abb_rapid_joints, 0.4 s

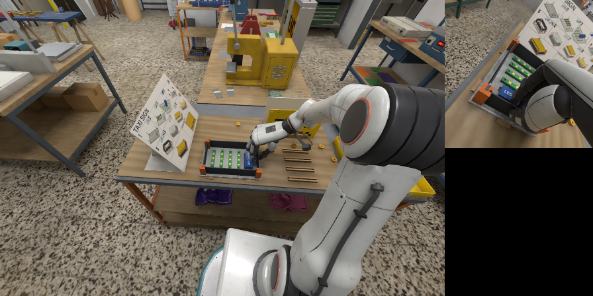R joints 5 19 112 23 77 -147, 513 102 66, 0 6 -100, -9 99 6, 1, tips 21 54 176, 34 76 178, 9 77 178, -14 61 79, -31 60 72. Torso joints 507. Base. Head 11 51. Camera 16 172 708, 62 13 -78, 20 -98 0
MoveAbsJ [5.2,18.7,112.4,23.0,76.7,-147.4], vmax, fine, tool0;
g_MoveTo 0.6;
Set_thumb [21.1,54.3,176.0];
Set_index [33.6,75.6,177.8];
Set_middle [9.1,76.9,177.8];
Set_ring [-14.1,60.8,79.1];
Set_little [-31.2,59.6,72.0];
Set_torso [507.4];
Set_base [0.0,0.0,0.0];
Set_head [11.5,50.8];

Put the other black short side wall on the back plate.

MoveAbsJ [5.1,18.8,112.4,23.1,76.6,-147.4], vmax, fine, tool0;
g_MoveTo 13.6;
Set_thumb [21.0,48.3,176.1];
Set_index [33.8,83.7,177.8];
Set_middle [9.0,84.0,177.8];
Set_ring [-14.1,59.8,81.1];
Set_little [-31.2,58.6,74.0];
Set_base [0.0,-0.2,0.0];
